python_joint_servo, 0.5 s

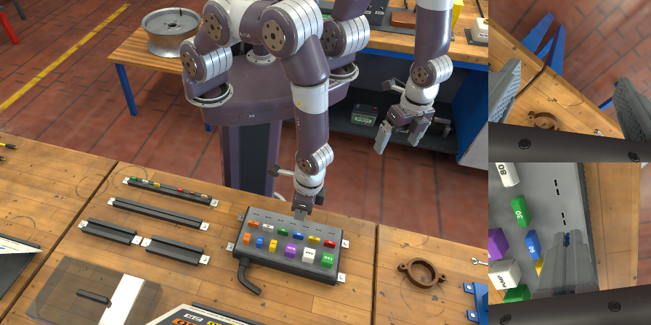R joints -27 37 26 102 -1 15 -29, 379 -30 92, -1 -1 -100, -83 55 0, 4. L joints 14 4 29 124 0 23 -14, 318 253 216, 0 0 -100, 0 100 0, 94. Torso joints 829. Base. Camera 816 -320 855, -64 20 -74, 29 96 0
right.servo_j([-0.464, 0.652, 0.455, 1.778, -0.016, 0.263, -0.504])
right.gripper.move(0.004)
left.servo_j([0.240, 0.067, 0.510, 2.160, -0.004, 0.406, -0.237])
left.gripper.move(0.094)
torso.move(0.829)
base.move(0.000, 0.000, 0.000)

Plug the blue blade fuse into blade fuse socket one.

right.servo_j([-0.546, 0.840, 0.359, 1.489, 0.003, 0.451, -0.440])
right.gripper.move(0.000)
left.servo_j([0.242, 0.073, 0.493, 2.171, -0.001, 0.404, -0.241])
